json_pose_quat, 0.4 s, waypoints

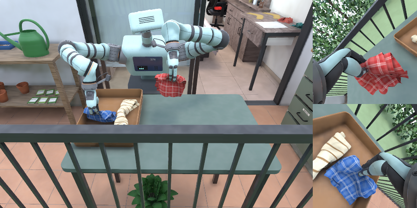R 644 -201 902, -29 0 -96, 96 0 -29, 0, tips 13 34 106, 18 47 107, 2 45 107. L 589 141 1047, 0 0 -100, -98 -18 0, 0, tips 7 -39 101, 18 -43 104, 5 -50 107. Base. Camera 1354 116 1468, -81 -5 -59, -4 100 -2
{"right": {"position": [0.644, -0.201, 0.902], "rotation": [0.103, -0.698, -0.701, 0.104], "gripper": 0.000, "thumb": [0.013, 0.034, 0.106], "index": [0.018, 0.047, 0.107], "middle": [0.002, 0.045, 0.107]}, "left": {"position": [0.589, 0.141, 1.047], "rotation": [0.001, -0.767, 0.641, -0.001], "gripper": 0.000, "thumb": [0.007, -0.039, 0.101], "index": [0.018, -0.043, 0.104], "middle": [0.005, -0.050, 0.107]}, "base": [0.000, 0.000, 0.000]}

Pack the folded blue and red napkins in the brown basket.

{"right": {"position": [0.681, -0.200, 0.870], "rotation": [0.103, -0.698, -0.701, 0.105], "thumb": [0.016, 0.064, 0.093], "index": [0.016, 0.026, 0.097], "middle": [0.004, 0.034, 0.101]}, "left": {"position": [0.589, 0.141, 1.048], "thumb": [0.017, -0.061, 0.089], "index": [0.016, -0.027, 0.095], "middle": [0.004, -0.036, 0.100]}}
